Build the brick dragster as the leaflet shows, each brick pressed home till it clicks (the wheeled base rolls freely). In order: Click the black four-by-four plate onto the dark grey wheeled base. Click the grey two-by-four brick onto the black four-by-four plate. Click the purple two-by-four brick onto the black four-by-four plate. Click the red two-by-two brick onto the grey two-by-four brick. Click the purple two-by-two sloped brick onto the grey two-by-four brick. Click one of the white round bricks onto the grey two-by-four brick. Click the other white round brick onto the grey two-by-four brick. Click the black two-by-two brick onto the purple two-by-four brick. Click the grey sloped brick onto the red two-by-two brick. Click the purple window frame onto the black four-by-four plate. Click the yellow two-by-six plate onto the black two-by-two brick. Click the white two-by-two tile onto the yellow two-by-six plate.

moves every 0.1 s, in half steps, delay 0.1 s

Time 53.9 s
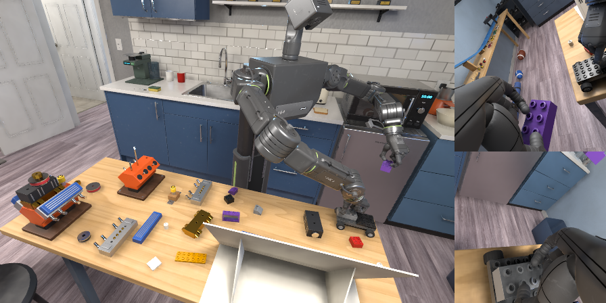C531 R617652398496600501590503543016t514519591i514558591m505537552r491536547l481535543e535571381 L660618430500600500487500599017t514481591i514441592m505462553r491464547l482465543e680575525

R498510502
R496514502
R496518502500500502500
R496522502
R496524502t502506499
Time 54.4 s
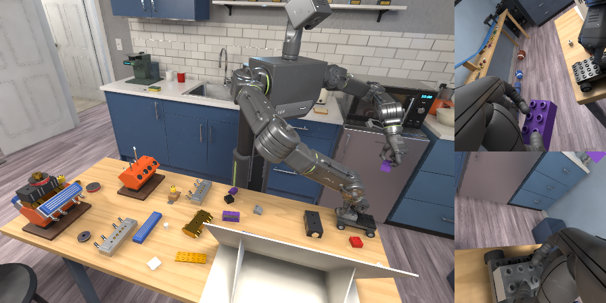C531 R617653398496600501590503543016t514519590i514559591m505537552r491536547l481535543e535572381 L660618430500600500487500599017t514481591i514441592m505462553r491464547l482465543e680575525

R496524502t501505499i501495499
R496524502
R496524502m500500502r500500501l501499501
R494524502
hold
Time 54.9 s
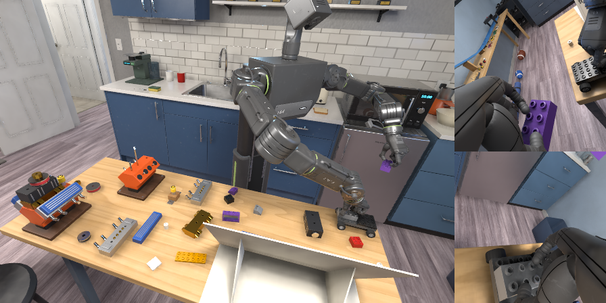C531 R617654397496600501590503543017t514519589i514560589m505537554r492536548l482535544e535573381 L660618430500600500487500599017t514481591i514441592m505462553r491464547l482465543e680575525

hold
hold
hold
R496514504t500503500i500497501
R496510504t500500501i500499500
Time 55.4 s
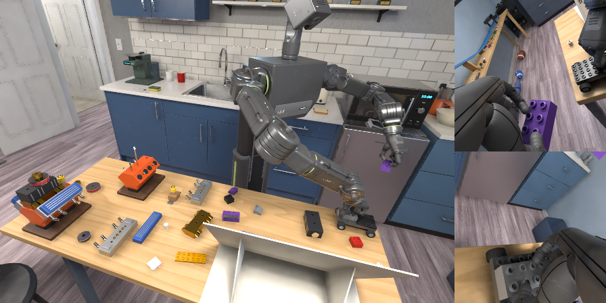C531 R617654397496600501590503543017t514519589i514560589m505537554r492536548l482534544e535573381 L660618430500600500487500599017t514481591i514441592m505462553r491464547l482465543e680575525

R496504504t500499500i500501500
R496500504t500498500i500502500 L498500498
R496496504 L489508489500496500500
R496492504t500498501 L480520473500494500500
R496486502i500501501 L466534452500488500500
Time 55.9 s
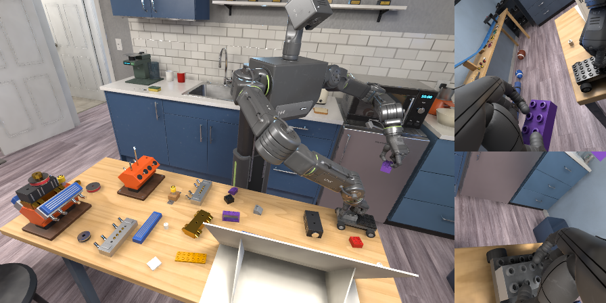C531 R617654398495600501590504543020t513517589i514561589m505537554r492536548l482534544e535573381 L659620428500600500485500599017t514481591i514441592m505462553r491464547l482465543e679578523

R496478500e504482496 L455548435502484500500
R496470500t500499500i499501501m500499504r500500501l500499502 L444560418502480500500e462610397
R494464500500498500500t500499501i499501502m500500505r500497503l501498503 L437568409502478502500e463588382
R478462496500488500500t500499501m500500505r500497504l500499504 L432572401502476500500e465568376
R457460489500476498500t500499501i500501501m500500504 L432572399502476500500e464550374
